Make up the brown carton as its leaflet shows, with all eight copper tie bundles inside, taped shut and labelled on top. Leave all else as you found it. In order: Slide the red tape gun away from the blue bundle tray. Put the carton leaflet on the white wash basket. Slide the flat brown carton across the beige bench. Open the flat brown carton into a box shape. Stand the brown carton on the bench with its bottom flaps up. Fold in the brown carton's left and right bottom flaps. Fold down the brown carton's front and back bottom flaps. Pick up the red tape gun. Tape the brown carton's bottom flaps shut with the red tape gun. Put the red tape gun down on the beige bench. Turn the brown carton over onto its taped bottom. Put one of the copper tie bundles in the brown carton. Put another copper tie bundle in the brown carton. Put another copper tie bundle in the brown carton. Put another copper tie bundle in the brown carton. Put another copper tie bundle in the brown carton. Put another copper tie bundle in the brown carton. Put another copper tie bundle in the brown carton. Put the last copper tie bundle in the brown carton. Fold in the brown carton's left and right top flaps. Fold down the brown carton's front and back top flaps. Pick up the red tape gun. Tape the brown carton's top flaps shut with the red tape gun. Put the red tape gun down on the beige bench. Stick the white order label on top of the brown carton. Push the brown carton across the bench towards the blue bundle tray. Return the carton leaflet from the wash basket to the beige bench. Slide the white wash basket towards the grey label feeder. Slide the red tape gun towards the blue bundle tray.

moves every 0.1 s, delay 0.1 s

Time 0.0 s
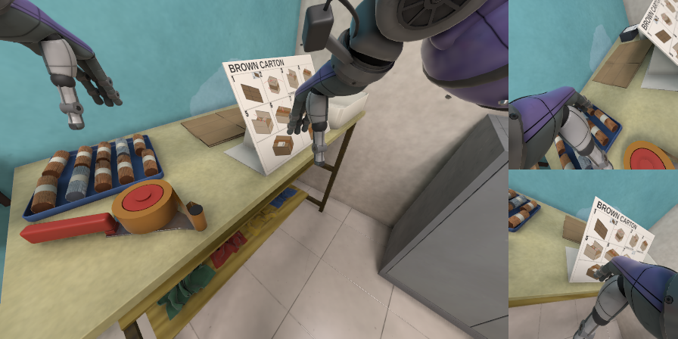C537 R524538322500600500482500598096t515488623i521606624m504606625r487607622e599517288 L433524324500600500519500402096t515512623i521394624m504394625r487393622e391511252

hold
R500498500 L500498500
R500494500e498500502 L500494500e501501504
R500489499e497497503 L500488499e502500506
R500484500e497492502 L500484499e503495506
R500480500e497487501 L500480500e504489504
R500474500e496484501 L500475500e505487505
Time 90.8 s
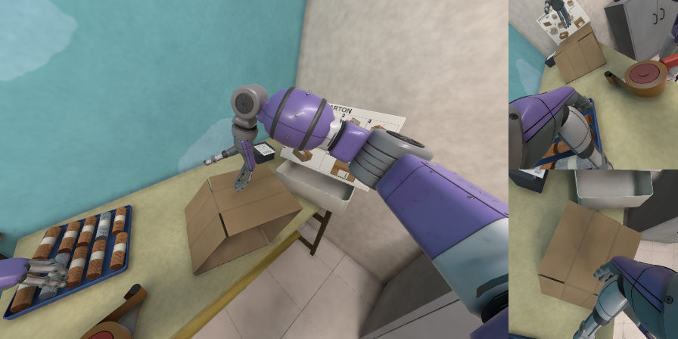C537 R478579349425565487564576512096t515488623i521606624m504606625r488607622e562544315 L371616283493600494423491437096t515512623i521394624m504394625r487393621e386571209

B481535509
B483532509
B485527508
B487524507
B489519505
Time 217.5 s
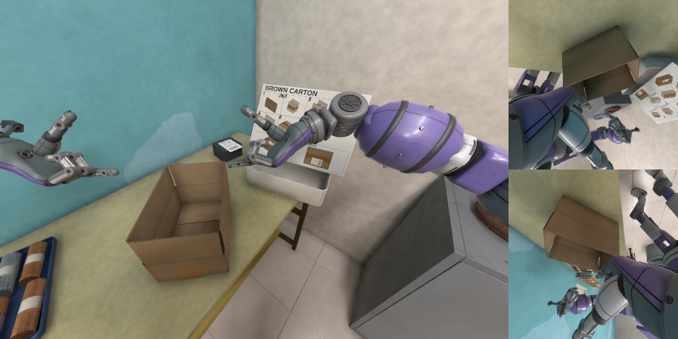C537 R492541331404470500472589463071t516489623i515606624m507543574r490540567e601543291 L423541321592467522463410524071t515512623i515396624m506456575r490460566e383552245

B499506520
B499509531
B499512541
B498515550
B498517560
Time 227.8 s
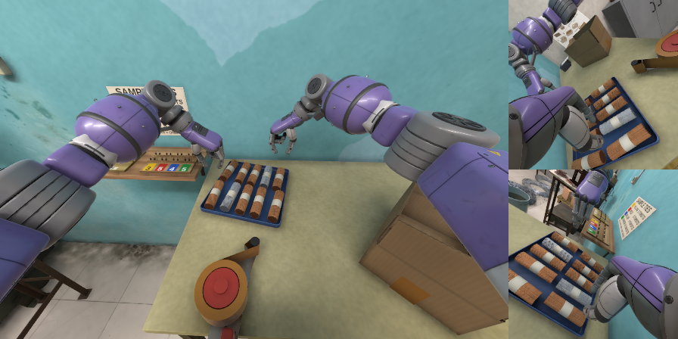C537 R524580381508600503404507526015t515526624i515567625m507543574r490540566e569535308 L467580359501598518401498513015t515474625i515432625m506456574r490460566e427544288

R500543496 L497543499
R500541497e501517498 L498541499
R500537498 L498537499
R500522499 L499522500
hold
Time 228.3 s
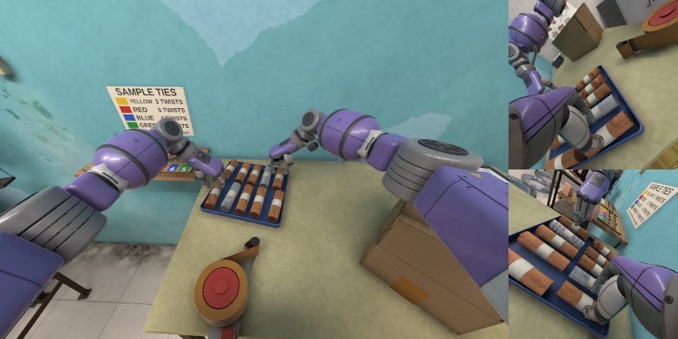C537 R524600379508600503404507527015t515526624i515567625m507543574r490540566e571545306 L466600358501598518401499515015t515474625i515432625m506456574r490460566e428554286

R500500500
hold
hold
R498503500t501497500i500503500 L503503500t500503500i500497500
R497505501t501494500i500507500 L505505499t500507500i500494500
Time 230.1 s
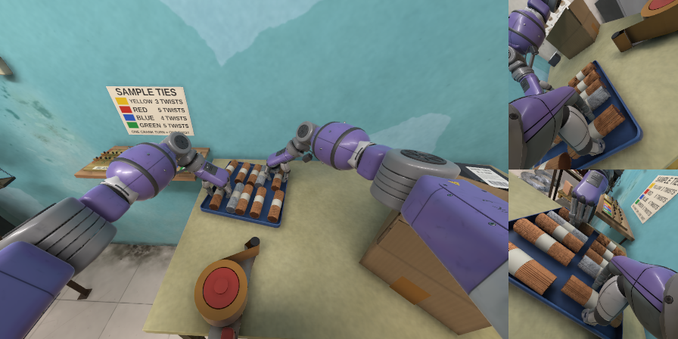C537 R522610379508600503404507527025t515519624i515575625m507543574r490540566e567549306 L470610357501598518401498515025t515481625i515426625m506456574r490460566e430559285

Lt500499499
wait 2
Rt500505500i500495500 Lt500500501i500504500
Lt500501500
Ri500495500 Li500504500
Rt500498500i500495500 Li500504500
Ri500495500 Li500504500
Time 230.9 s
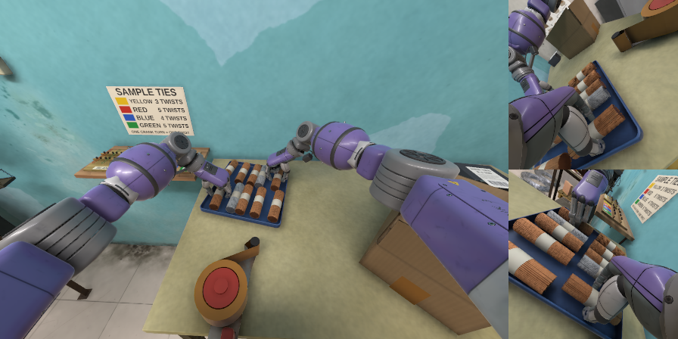C537 R523610380508600503404507527019t515523624i515571625m507543574r490540566e567549307 L470609357501598518401499515024t515481624i515429625m506456574r490460566e430559285

Ri500495500 Li500504500
Li500504500
Rt501510499i501491498m500500499r500500499 Li500504500
Rt502523494i503480492m500500497r500500497 Li500504500
Rt504535488i506469485 Li500504500
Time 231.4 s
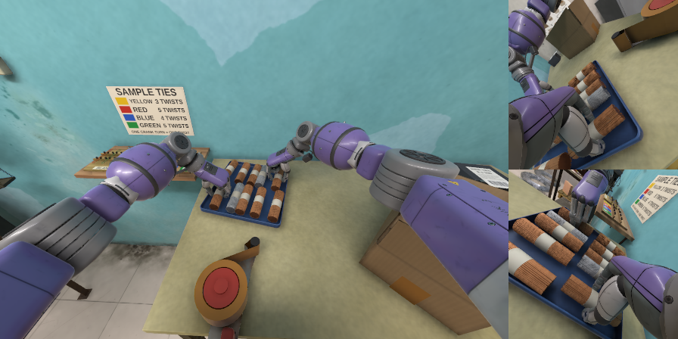C537 R522610380508600503404507527018t515521624i515565625m507543574r490540566e567549307 L470609357501598518401498515021t515482624i515435625m506456574r490460566e430559285

Rt504537486i507467484m500500497r500500497 Li500504500
Rt504537486i507466484m500500497r500500497 Lt501493499i501506498
Rm500500497r500500497 Lt502478496i503519493m500500497r500500497
Rm500500497r500500497 Lt503465490i506530486
Ri507466483m500500497r500500497 Lt503463487i506533483m500500497r500500497
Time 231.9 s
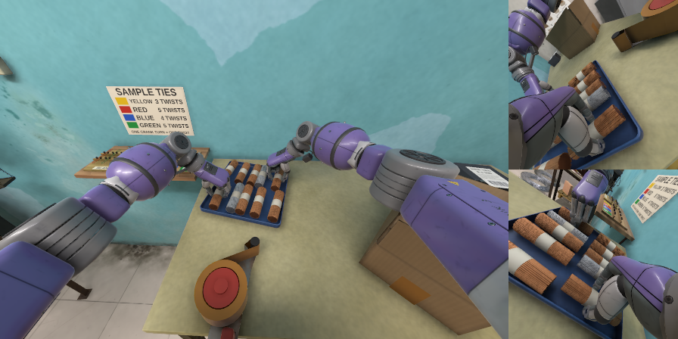C537 R523610380508600503404507527015t515524624i515564625m507544569r490540561e567549306 L470610357501598518401498515018t515480624i516439625m506456574r490460566e430559285

Lt503462486i507534482m500500497r500500497
Rm500500497r500501498 Lm500500497
Li507535482m500500497r500500497
Lt504463486m500500497r500499497
Rt503537485m500501498r500501499
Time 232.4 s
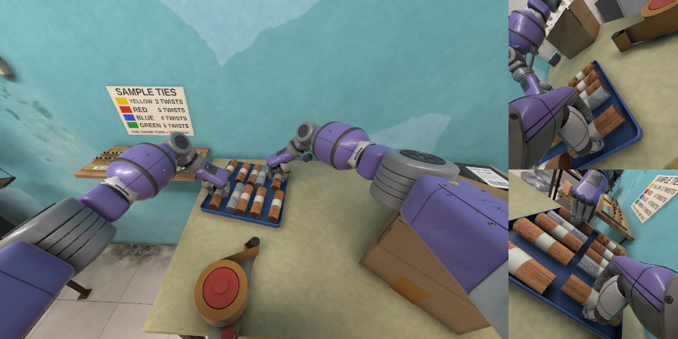C537 R523610380508600503404507527015t515524624i515564625m507544565r490541558e567549307 L470609357501598518401498515016t514478624i516439625m506456569r490460561e430559285

Lm500500497r500499497
hold
R501493500r500501499 L497494501t505463486m500500497r500499498
R504481499 L492483502
R504468499501499500500 L491469502
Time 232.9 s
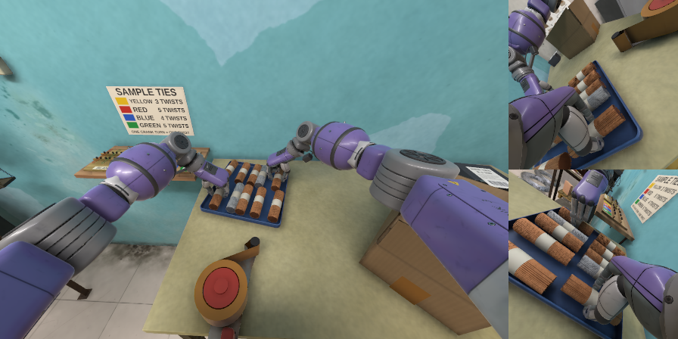C537 R523610379508600503404507527015t515524624i515564625m507545563r490542557e567549306 L469609357501598518401498515016t515478624i515438625m506456564r490458557e430558285

R502462498501498499500 L495459499500499501500
R497463497502494497500 L502455494499496501500e485482499
R493468497503490495500 L510455488497493502500
R491474497505484493500 L520458480496489503500
R493479496507479491500 L529461473495485504500
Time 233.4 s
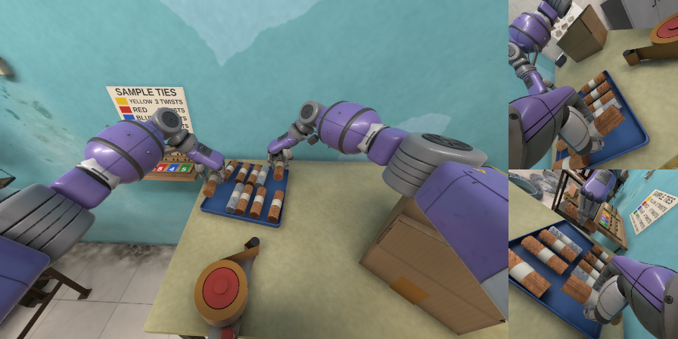C537 R523593379511599507402510520015t515524624i515564625m507545563r490543556e570541307 L468591356499599517401497510016t515478624i515438625m507456563r490458556e424551285

R500481495508476489500e494484503 L534464469494482505500
R506480494508473487500e497482501 L538465466493480505500
R515475494508472487500e502481500 L539467464492479505500
R521472493506471487500e505482498 L538468464492479505500
R527468493505471487500e508480496 L537469466492479506500
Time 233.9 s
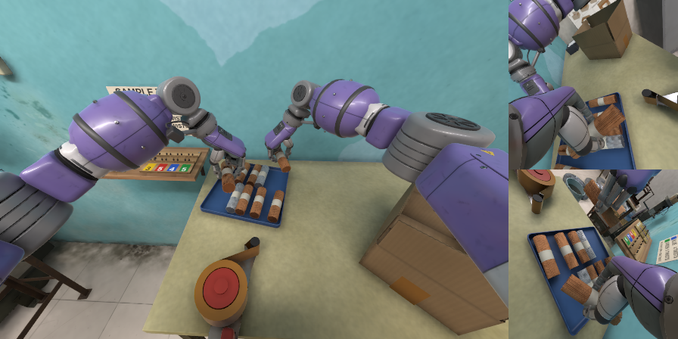C537 R524583377523593527406529480015t515524624i515564625m507545563r490543556e568533308 L485573340487599504403488480016t515478624i515438625m507456563r490458556e421545284

R531466492504471486500e508479497 L538470467492478506500
R534463493504471486500e509478496 L534472471492476506500
R535463492502471486500e509480494 L530477477491475507500
R537460493501471486500e508478494 L525480484490473507500
R539459493499471486500e507477493 L521485490490471508500e527470505
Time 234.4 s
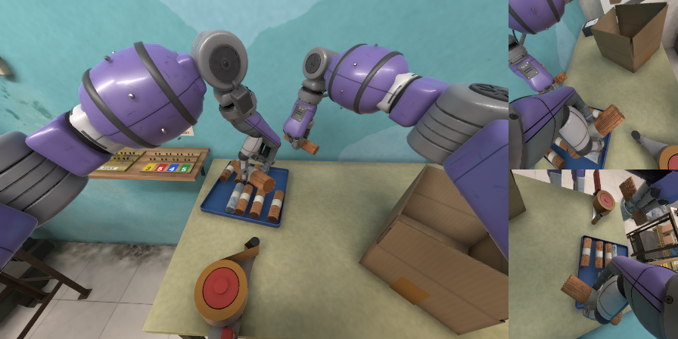C537 R540565375525585547437551441015t515524624i515564625m507545563r490543556e573523305 L502559324478596483420472447016t515478624i515438625m507456563r490458556e431533289

R532467494499478489500 L517488494490469508500e525466502
R516482496499489494500 L514489496490469509500e525463499
L511493498492475507500e522475499
L505496500496487503500e510487499
L501498500
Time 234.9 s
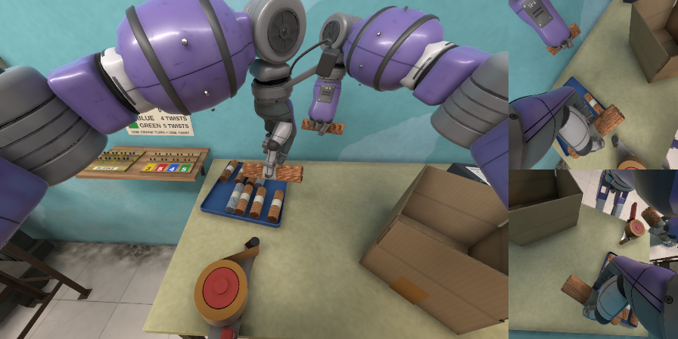C537 R552553373521582553466557426015t514524624i515564625m507545563r490543556e575516303 L510553319480588456459452422016t515478624i515438625m507456563r490458556e444518290

hold
hold
hold
hold
Le500486496
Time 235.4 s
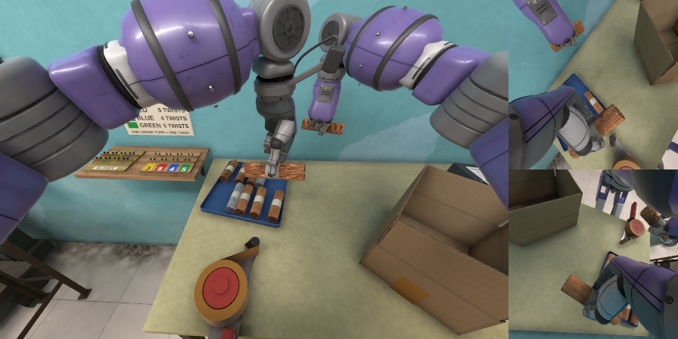C537 R552553373522582553466557426015t514524624i515564625m507545563r490543556e575516303 L511552319482587455462451421016t515478624i515438625m507456563r490458556e445517290

Le497473492
Le498461488
Le501459486
Le505465486
L500499500500500500500e508466485
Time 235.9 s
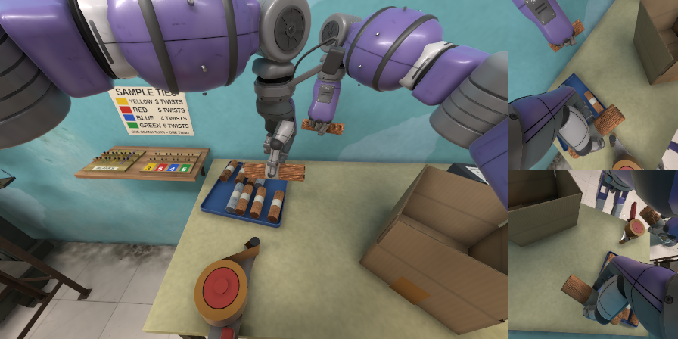C537 R552553373522582553465557426015t514524624i515564625m507545563r490543556e575516303 L511553319481587455462451421016t515478624i515438625m507456563r490458556e444505286

Le510470485
Le513470484
Le514473484
L500498500
Rt505536486i507466484 Le506492495
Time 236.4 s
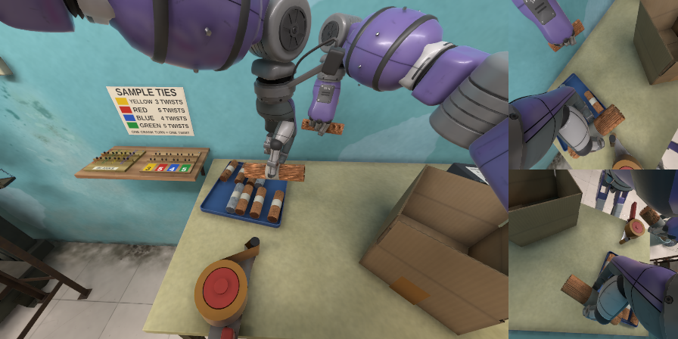C537 R552553373522582553465557426015t514524624i515564625m507545563r490543556e575516303 L511553319481587454462451422016t515478624i515438625m507456563r490458556e450490279

hold
hold
hold
hold
Re500493498
